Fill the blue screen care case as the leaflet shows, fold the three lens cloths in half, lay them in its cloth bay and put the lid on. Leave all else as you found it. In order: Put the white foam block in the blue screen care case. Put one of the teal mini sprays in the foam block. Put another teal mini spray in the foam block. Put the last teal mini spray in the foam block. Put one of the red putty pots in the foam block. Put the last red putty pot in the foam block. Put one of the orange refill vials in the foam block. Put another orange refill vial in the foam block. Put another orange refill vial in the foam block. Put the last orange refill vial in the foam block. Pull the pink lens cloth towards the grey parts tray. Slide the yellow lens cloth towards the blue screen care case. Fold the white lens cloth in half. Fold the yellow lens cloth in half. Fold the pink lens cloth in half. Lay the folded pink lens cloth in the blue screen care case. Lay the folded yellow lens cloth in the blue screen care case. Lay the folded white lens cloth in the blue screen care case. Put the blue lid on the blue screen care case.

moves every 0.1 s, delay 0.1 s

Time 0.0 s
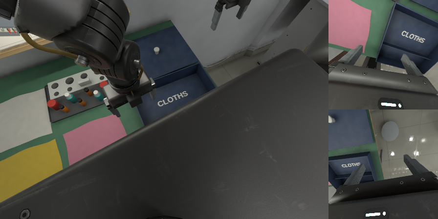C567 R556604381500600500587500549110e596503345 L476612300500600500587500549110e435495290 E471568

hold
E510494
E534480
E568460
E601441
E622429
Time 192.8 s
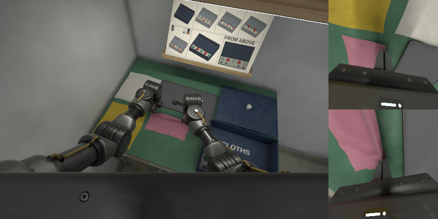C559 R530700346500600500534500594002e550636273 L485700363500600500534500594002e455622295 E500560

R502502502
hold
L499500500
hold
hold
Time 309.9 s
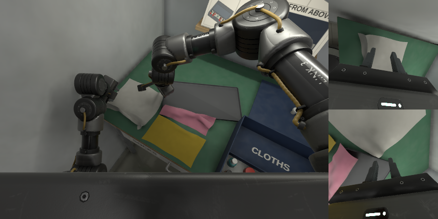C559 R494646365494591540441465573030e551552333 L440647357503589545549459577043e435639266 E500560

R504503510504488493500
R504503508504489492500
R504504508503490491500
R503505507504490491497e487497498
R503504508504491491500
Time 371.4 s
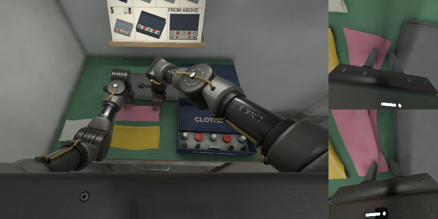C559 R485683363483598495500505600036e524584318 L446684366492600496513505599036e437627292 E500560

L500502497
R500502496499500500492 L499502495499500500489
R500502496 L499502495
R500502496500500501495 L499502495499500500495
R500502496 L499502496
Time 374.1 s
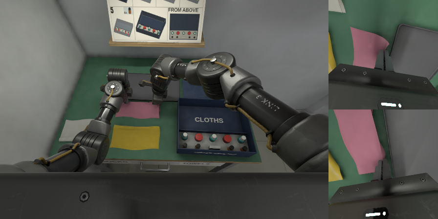C559 R486680367483598507504494600002e536580324 L445680369494600506509495599002e436629289 E500560

hold
hold
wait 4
L499500499
hold
hold
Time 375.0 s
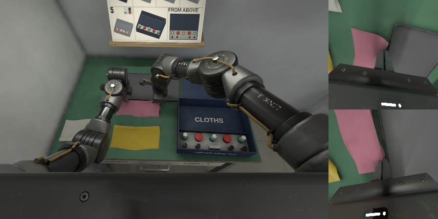C559 R486679368483598510505491599002e537579325 L445679370493600507508493599002e436628290 E500560

hold
L500499500
R501496500e498495500 L500495500e501495500
R501488500e498487500 L500487500e501487500
R500478500e499478500 L500478500e501479500
R500471499e501473501 L500472500500500500500e500475500
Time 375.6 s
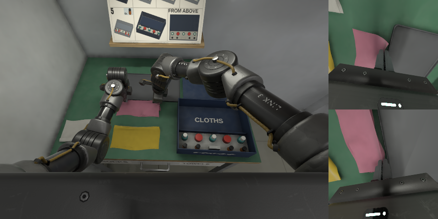C559 R486679368483598510504491599002e537579325 L445679370494600507508493599002e436628290 E500560

R500468499e503470502 L500468500e499474501
R501471500e502472502 L500471500e500475500
R501474500e500475501 L500474500e500476500
R501477500e499477499 L500477499e500476500
R500481500e496480497 L500481500e501476499
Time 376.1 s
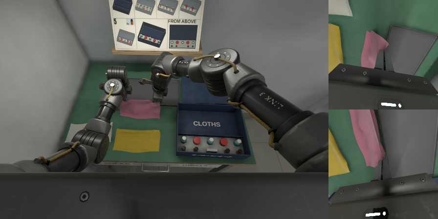C559 R486678368483598510505491599002e537578326 L445678370494600508508493599002e435628290 E500560

R500490500e495488497 Le501484499
hold
hold
hold
L500499500
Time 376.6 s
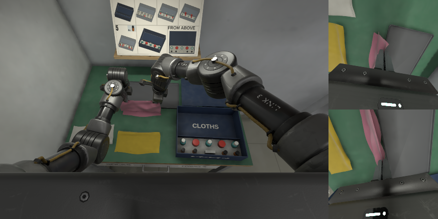C559 R486680369483598510504491599002e536580325 L445680370494600507508493599002e436629290 E500560

hold
hold
hold
hold
R501495499 L500495499502499500500
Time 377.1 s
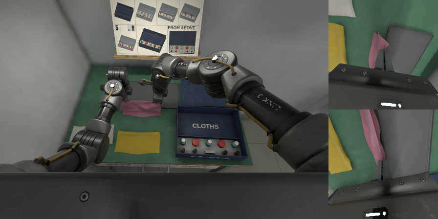C559 R486679369483598510505491599002e536579325 L445679370494600507508493599002e436629290 E500560

R501488498501499499500 L500488497504499499500
R501479497503499499500 L501479495507498499500
R502473496504498499500 L502473494509498498500
R503469495504498499500 L503469492511497498500
R506468496504497499500 L505468491511496498500
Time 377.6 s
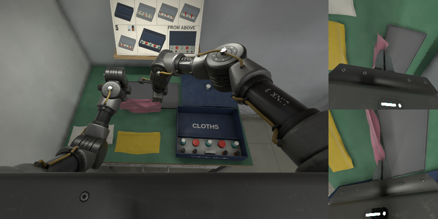C559 R487673367484598513503488599002e542574328 L445673369495599515506485599002e434631285 E500560

R514469498503495499500 L513468490511494499500
R522470499503493499500 L522470489510492499500
R528471500502492499500 L529471489510491498500
R530473500502492499500 L532474488509491498500
R534482500501492499500e532479505 L535481488506492498500
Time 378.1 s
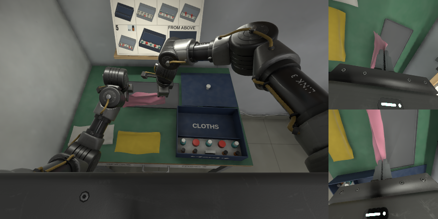C559 R494658366484597517494482598002e555563333 L453658364495595532495468595002e427634280 E500560

R536490501501492498500e533485502 L538490489504492498500
R538497501501492498500e534490500 L541497490502493498500
R539498502501492499500e534492499 L542499491501493498500
R540499501501492499500e536494497 L542499491500493498500
R539499501501492499500e534494496 L541499490501493498500
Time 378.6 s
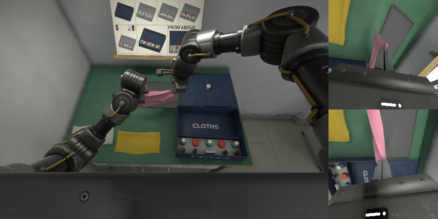C559 R511653367484597517481480596002e571556333 L470653359493592538482461591002e426631286 E500560

R534500500500493499500e528495496 L536499491501494498500
R528499501500494499500 L530499492501495498500
R521500500500496499500 L522499494500496498500
R515499501501497499500 L516499496500497499500
R508499500 L508499498
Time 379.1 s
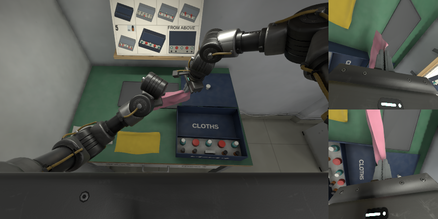C559 R526653367484597516471480593002e584554332 L486653355492592538473461588002e432628291 E500560

hold
hold
hold
L500500500
hold
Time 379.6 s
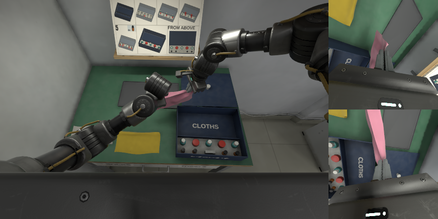C559 R528653367484597517469479593002e586554331 L488653354492592538471461588002e434627292 E500560

hold
hold
hold
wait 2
B500500492
B500500477
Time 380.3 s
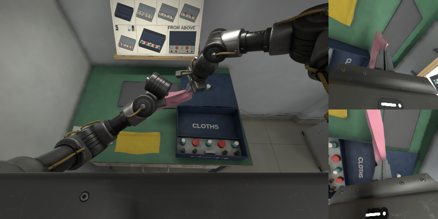C559 R528653367484597517469479593002e586554331 L489653354492592538471461588002e434627292 E500560

R502500500 B500500459
L503499500 B500500445
R504500499 B500500434
B500500429
R501500499 L501500499 B500500429
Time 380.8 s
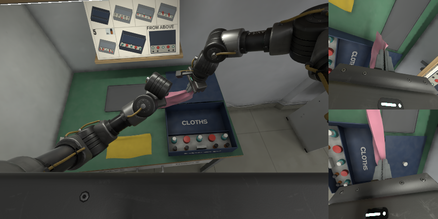C559 R528653367484597517469479593002e586554331 L489653354492592538471461588002e434627292 E500560

B500500434
L499500499 B500500445
B500500460
R498500500 L498500500 B500500477
L497500500
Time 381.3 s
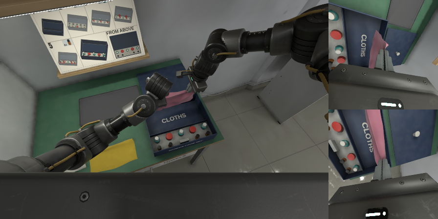C559 R528653367484597517469479593002e586554331 L489653354491592538471461588002e434627292 E500560

R496500501
hold
hold
hold
hold
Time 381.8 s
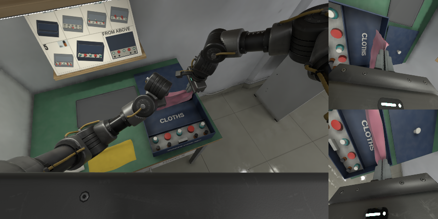C559 R528653367484597517469479593002e586554331 L489653354492592538471461588002e434627292 E500560

hold
hold
hold
hold
hold
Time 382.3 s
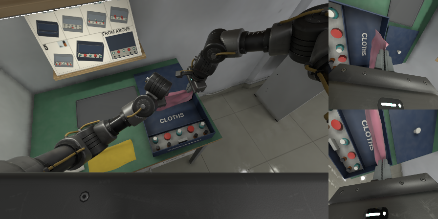C559 R528653367484597517469479593002e586554331 L489653354492592538471461588002e434627292 E500560

hold
hold
hold
hold
hold
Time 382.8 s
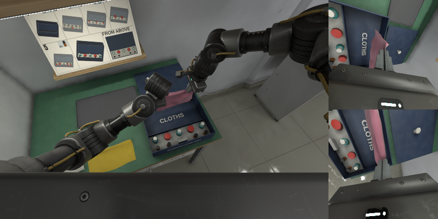C559 R528653367484597517469479593002e586554331 L489653354492592538471461588002e434627292 E500560

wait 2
R501504496 L501504496
R503509491 L503509491499500500500
R505515484 L505515484
R507518481 L506518481498500500500
R508520478 L507520479498500499500
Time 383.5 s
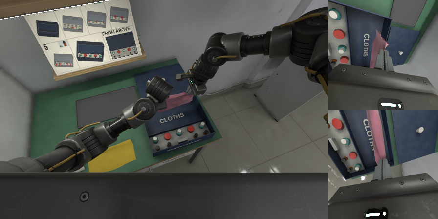C559 R529656364484597517469479593002e587556331 L490656352492592537471462588002e434628290 E500560

R508521478 L507521478498500499500
R507520479 L508520478498500499500
R507519479 L507519479498500499500
R507518480 L506519480497500499500
R506517481 L506518482
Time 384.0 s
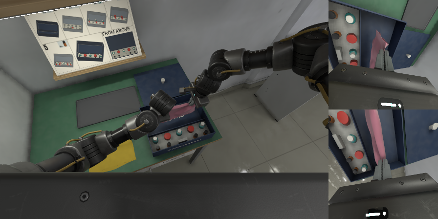C559 R532665355484597517469479593002e592563328 L493665342493594534471465589002e433631285 E500560

R505516484 L505516484497500500500
R504514488e504508497 L504514488498500499500
R503512491e502506498 L503512491497500499500
R502510494 L502510493498500499500
R501507495 L501506496
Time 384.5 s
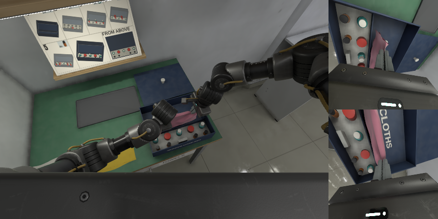C559 R534673348484597517469479593002e594568326 L495673335494595531470469590002e434634280 E500560

L500503498499500500500
hold
hold
hold
hold
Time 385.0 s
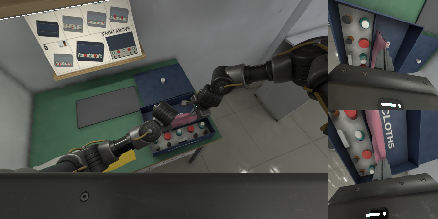C559 R535674346484597517469479593002e595569326 L495674334494596529470471591002e435635278 E500560

hold
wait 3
Le500502495
hold
R499503502 L500503502499500499500
R498508505 L499508505498500499500
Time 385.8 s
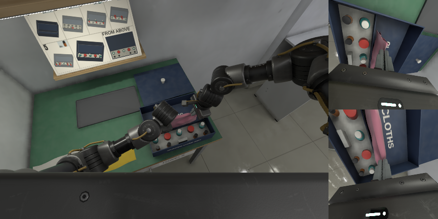C559 R535674347484597517469479593002e595569326 L495674334494596529470471591002e435635277 E500560

R497513509 L497513509497500499500
R496516513499500500500 L496515513497500499500
R495517516 L495516516497500499500
R494517517499500500500 L494517517497500499500
R494516518499500500500 L494517517497500499500
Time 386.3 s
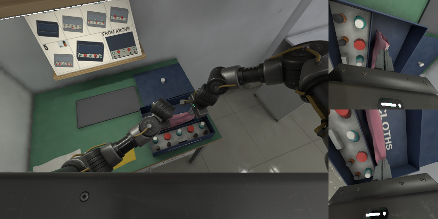C559 R533680351484598515469480593002e590573326 L494680338495597524470475592002e439636274 E500560

R494516518499500500500 L493517517498500499500
R494516518499500500500 L494516518498500499500
R494517517499500499500 L493516518498500499500
R494516517499500499500 L495515518498500499500
R494515518 L494516517498500499500
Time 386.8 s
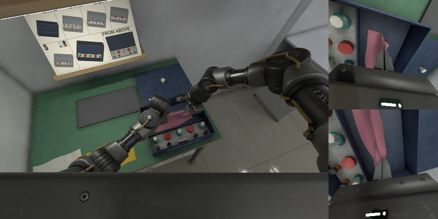C559 R530688359484598513469482593002e582579327 L491688347497598520469480593002e446635275 E500560

R494515517 L495515517
R495515517500500500500 L494514517
R495514517499501500500 L494513517499500500500
R494514517 L494514517
R494513516 L495513515499500499500
